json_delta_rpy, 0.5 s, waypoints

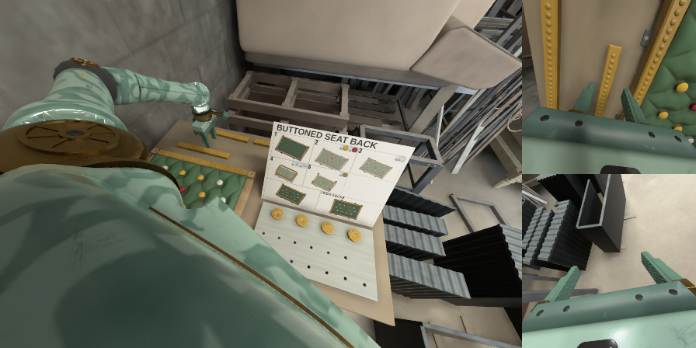R 77 -500 655, 64 -37 -68, -65 -74 -21, 110. L 351 594 943, 0 0 -100, -90 -43 0, 47. Base. Head 43 54. Camera 86 50 1479, 43 40 -81, 68 -73 0

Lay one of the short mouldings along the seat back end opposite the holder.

{"right": {"position": {"x": 0.0, "y": -0.2, "z": -0.2}}, "left": {"position": {"x": 1.9, "y": 1.3, "z": -72.6}, "rotation": {"roll": 0.0, "pitch": 0.1, "yaw": 0.1}}, "base": {"forward": 0.2, "left": 0.1, "turn_left": 0.0}}
